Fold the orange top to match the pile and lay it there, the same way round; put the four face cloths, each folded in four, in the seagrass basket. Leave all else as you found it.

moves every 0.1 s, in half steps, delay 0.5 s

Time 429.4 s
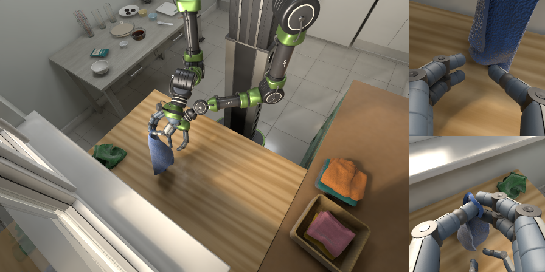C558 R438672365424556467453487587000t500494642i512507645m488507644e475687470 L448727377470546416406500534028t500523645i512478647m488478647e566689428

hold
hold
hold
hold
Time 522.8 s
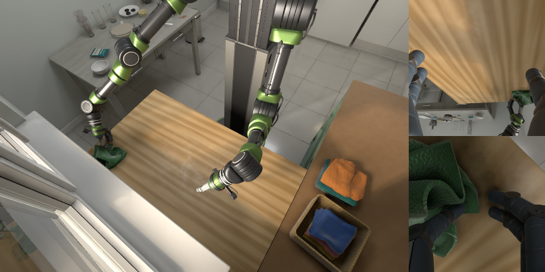C558 R345751401501599490488510599028t500477646i512522647m488522647e405646456 L495704325477592533418500443126t500572646i512429647m488429647e553681393

hold
Re502502501
hold
Re504506501
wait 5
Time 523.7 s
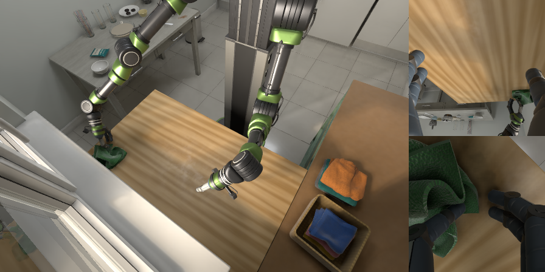C558 R345751401501599490488510599028t500477646i512522647m488522647e405646456 L495704325477591533418500443126t500572646i512429647m488429647e553681393

R502498501497502503500e533550517
R506496502493502508500e563592532
R510498503491502510500
R511494506490502512500 L504498501
R508494502490502512500
R506496502492502512500
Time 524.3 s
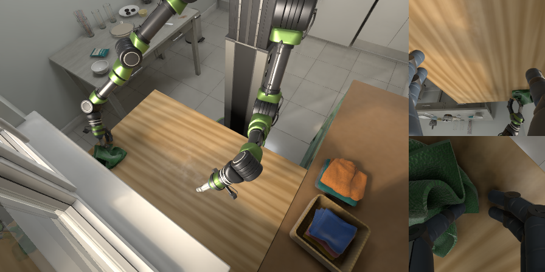C558 R345751401501599490488510599028t500477646i512522647m488522647e405646456 L495704325477591533418500443126t500572646i512429647m488429647e553681393

hold
hold
hold
hold
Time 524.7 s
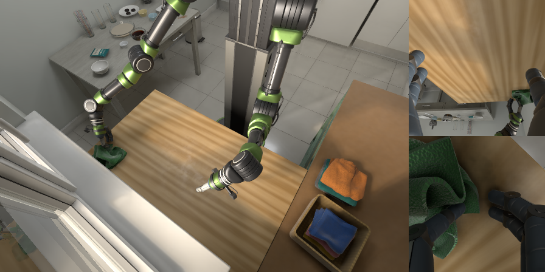C558 R346752401497599486489513598028t500477646i512522647m488522647e415660461 L495704325477591533418500443126t500572646i512429647m488429647e553681393

hold
hold
hold
R503496503
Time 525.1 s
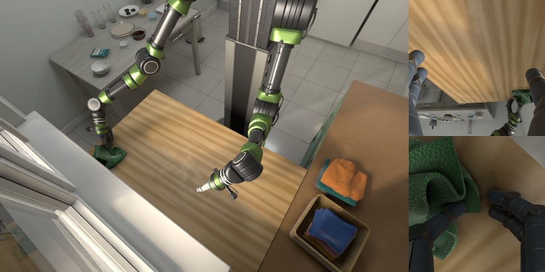C558 R346751401492598483489516598028t500477646i512522647m488522647e420666464 L495704325477591533418500443126t500572646i512429647m488429647e553681393

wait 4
R502500501
R502502501
R502502501
R502502501
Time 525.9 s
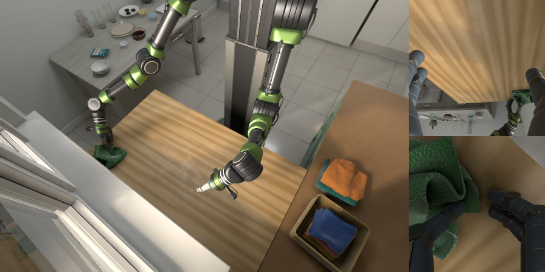C558 R346751401491598483489516598028t500477646i512522647m488522647e421666464 L495704325477591533418500443126t500572646i512429647m488429647e553681393

R502504501
R502504501
R502506501
R503504499t500501500
Rt500505498i500497499m500497499
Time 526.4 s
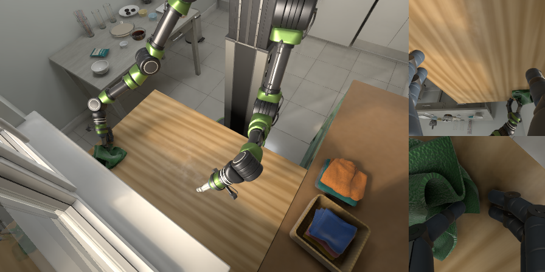C558 R346752401492598483489516598028t500477646i512522647m488522647e420665464 L495704325477591533418500443126t500572646i512429647m488429647e553681393

R503502497t500509497i500494498m500494499
R504502495t500515494i500489496m500489497
R504500495t500514495i500489497m500490497
R504498495t500514494i500488496m500489496
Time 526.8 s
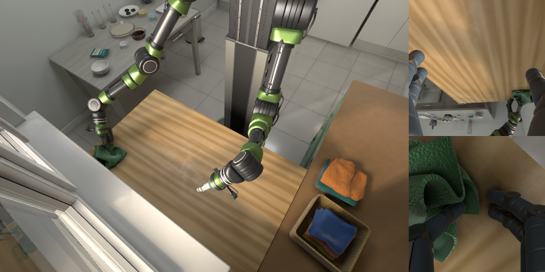C558 R346752401491598483489516598027t500477646i512522647m488521646e419665463 L495704325476591533418500443126t500572646i512429647m488429647e553681393

R504496495t500508497i500492498m500492498
Rt500507498i500492498m500493498
R504496495t500488507i500507505m500508505
R504500495t500495504i500503502m500503502
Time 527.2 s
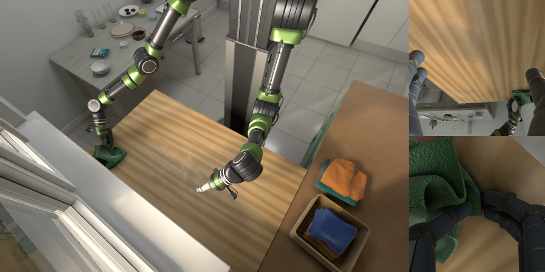C558 R346753401492598483489516598009t500488642i512515644m488514644e419664463 L495704325477591533418500443126t500572646i512429647m488429647e553681393

R504500495t500504499i500495499m500495499
R504502495t500516492i500487494m500487494
R504500495i500488495m500488495
R504498495i500491496m500491496
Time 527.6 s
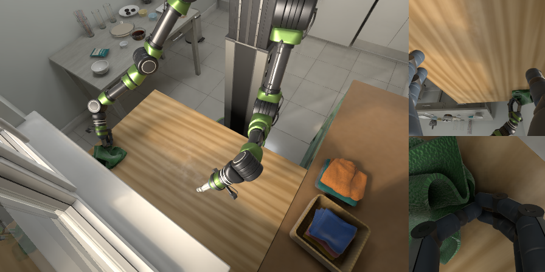C558 R346753399492598483489516598000t500497639i512506642m488506642e418663462 L495704325477591533418500443126t500572646i512429647m488429647e553681393

R503498497t500509496
R503500499
hold
R502500501i500491497m500491497
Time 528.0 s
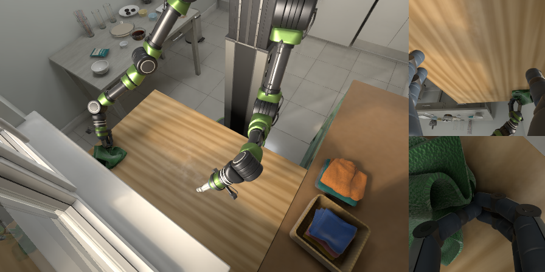C558 R346754398492598483489516598000t500498640i512504643m488505643e418662461 L495704325477591533418500443126t500572646i512429647m488429647e553681393

R504500501t500509495
Rt500510495
Ri500490496m500491496
Rm500490496
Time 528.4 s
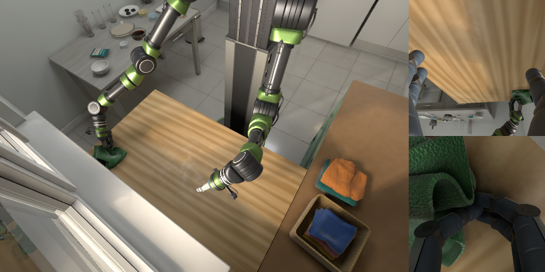C558 R346754398492598483489516598000t500499640i512504643m488504643e417661460 L495704325477591533418500443126t500572646i512429647m488429647e553681393

Rt500511494
Ri500490495
hold
hold
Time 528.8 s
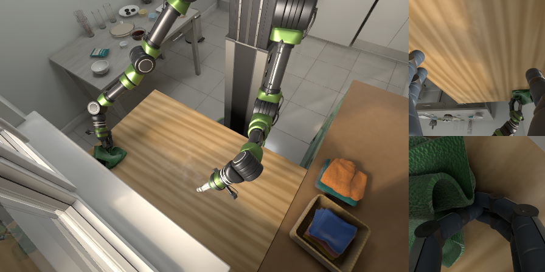C558 R346754397491598483489516598000t500498640i512504644m488503643e416660460 L495704325476591533418500443126t500572646i512429647m488429647e553681393

hold
R503500503
R504498508501500498500t500505498i500495498m500495499
R503496511503500497500t500495503i500503501m500503502
R501492517506500495500t500488504i500510502m500510503
R500490519508498496500t500487504i500510502m500511503
R502488521508498496500t500487504
R502488521t500490502i500506501m500510502
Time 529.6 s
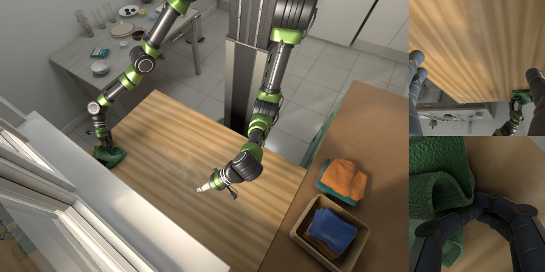C558 R346754398492598483489516598000t500498641i512503644m488503643e416660460 L495704325476591533418500443126t500572646i512429647m488429647e553681393

R502486521505500497500t500495501i500505501m500508501
R502486521t500498499i500505500
R504486522t500498499i500505500
R504486522t500497500i500504500m500503500
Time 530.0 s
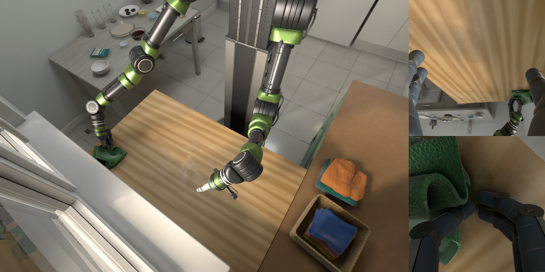C558 R346753400494599486488514598006t500487645i512511646m488510646e415660460 L495704325477591533418500443126t500572646i512429647m488429647e553681393

R504486522t500496500i500504500m500503499
R503486518i500503500
R502488513m500502500
R503492509
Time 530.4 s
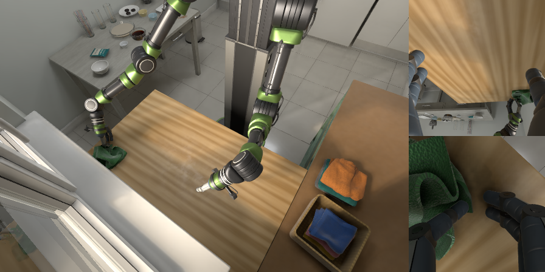C558 R345751403496599488488511599020t500481646i512517646m488518647e417662462 L495704325477591533418500443126t500572646i512429647m488429647e553681393

hold
hold
hold
hold
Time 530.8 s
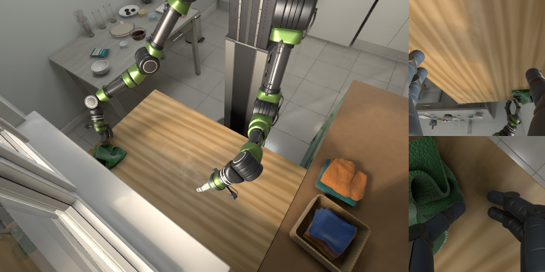C558 R345749406496599488488511599027t500477645i512521646m488521646e419665465 L495704325477591533418500443126t500572646i512429647m488429647e553681393

R502496501e497504497 L502504501e499506496
Re501516498 L502514501e499514496
Re506532502 L502526501e499526496
Re510544503 L501534503e499536497
Re510552503 L501540503e499542497
Re508554502 L501542503e499544497
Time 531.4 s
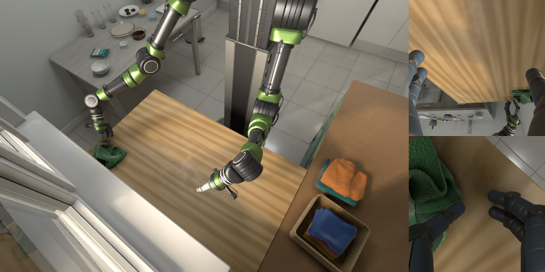C558 R346749407496599488488511599028t500477645i512522646m488522647e420666465 L495704325477591533418500443126t500572646i512429647m488429647e553681393

Re506550502 L502540501e499542496
Re504540501 L502534501e499536496
R504500501e500528500 L502526501e499526496
Re499514497 Le499514497
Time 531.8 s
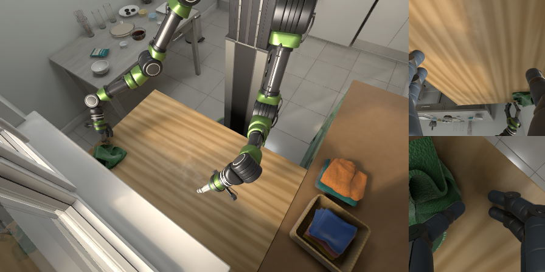C558 R345749407496599489488511599028t500477645i512522646m488522647e421671466 L495709325476591533418500443126t500572646i512429647m488429647e553684393

R502498501
hold
hold
hold
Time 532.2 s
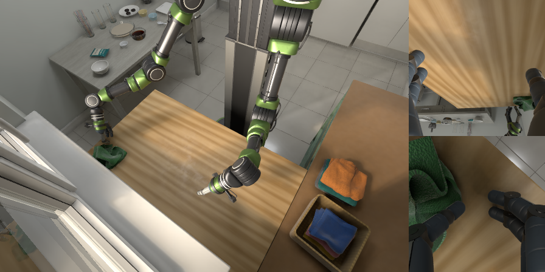C558 R346749407496599489488511599028t500477645i512522646m488522647e423680467 L495715325477591533418500443126t500572646i512429647m488429647e553691393

R502498501503500499500
R503498499
R501500496505500497500
R502502494508498496500
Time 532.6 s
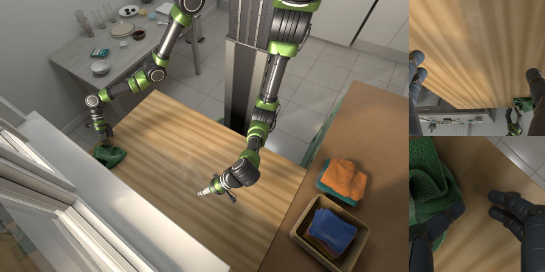C558 R346749407496599489488511599028t500477645i512522646m488522647e424682467 L495716325477591533418500443126t500572646i512429647m488429647e553693393

R501502490508498494500
R500500487510498495500
R500500485508500496500
R500502485508500496500
R501504484505500497500
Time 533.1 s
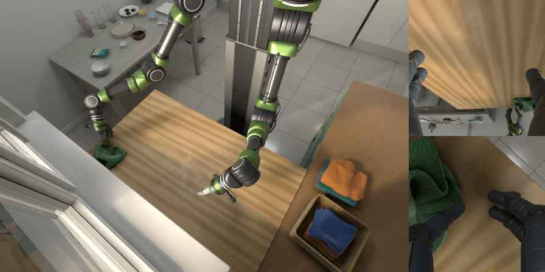C558 R345749407497599490488509599028t500477645i512522646m488522647e423681466 L495717325477591533418500443126t500572646i512429647m488429647e553693393

R502506482
R502506482502500501500
R503506484
R504502489
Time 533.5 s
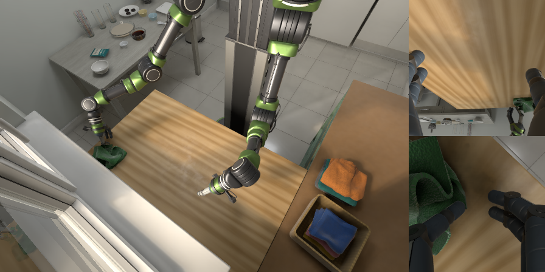C558 R345749405500600495488505599028t500477645i512522646m488522647e419677463 L495717325477591533418500443126t500572646i512429647m488429647e553693393

hold
hold
hold
hold
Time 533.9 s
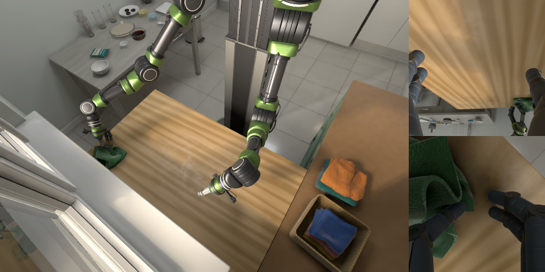C558 R345751401501600498488503599028t500477645i512522646m488522647e417674460 L495717325477591533418500443126t500572646i512429647m488429647e553693393

R502494501
R503492499
R501490496
R504492495
R502496492
R504498493
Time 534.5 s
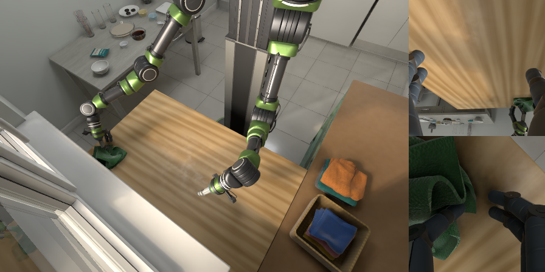C558 R345751400501600498488502599028t500477645i512522646m488522647e416673459 L495717325477591533418500443126t500572646i512429647m488429647e553693393

hold
R503498499
hold
hold
